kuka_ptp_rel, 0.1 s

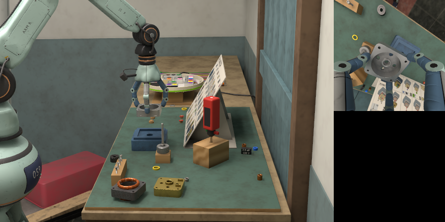R joints -29 26 101 -4 48 -57, 434 238 184, 1 0 -100, 3 100 0, 89, tips 0 -55 147, 45 25 146, -45 26 147. Torso joints 306. Base. Camera 616 -1483 693, -7 95 -29, 100 6 -2

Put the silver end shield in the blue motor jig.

PTP_REL {A1 -1.62, A2 2.35, A3 -1.09, A4 -0.48, A5 -1.12, A6 1.52}
GRIP(74.6)
